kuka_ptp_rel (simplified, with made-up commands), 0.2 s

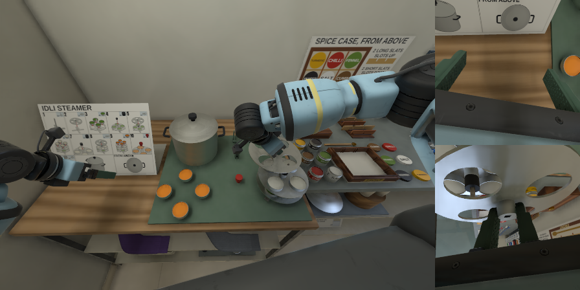R joints 126 34 -117 109 74 -104 -31, 485 -291 187, 15 -65 -75, 97 23 0, 24. L joints 52 47 -20 113 56 -89 9, 530 304 163, 46 -22 -86, -43 -90 0, 110. Torso joints 454. Base. Head -12 45. Camera 165 -17 572, 69 -15 -71, -21 -98 0

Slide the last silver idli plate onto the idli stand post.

R: PTP_REL {A1 0.02, A2 0.30, A3 -0.04, A4 0.48, A5 -0.07, A6 -0.08, A7 0.19}
R: GRIP(0.0)
L: PTP_REL {A1 -0.06, A2 0.02, A3 0.02, A4 -0.01, A5 0.01, A6 0.04, A7 -0.03}
